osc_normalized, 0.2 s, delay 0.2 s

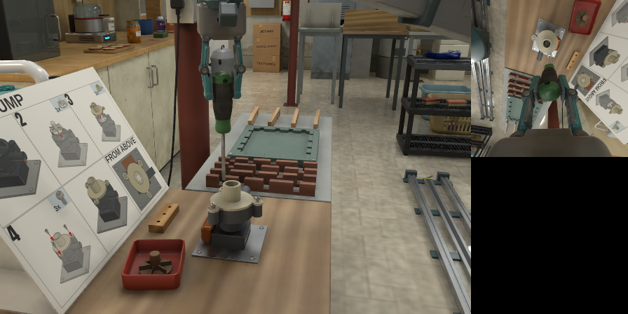R 850 344 260, 0 0 -100, 93 38 0, 32. Base. Camera 678 1035 407, 20 -92 -35, -98 -21 0

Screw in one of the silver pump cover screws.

[-0.008, 0.002, 0.000, 0.010, 0.000, -0.715, 0.99, 0.000, 0.000, 0.000]
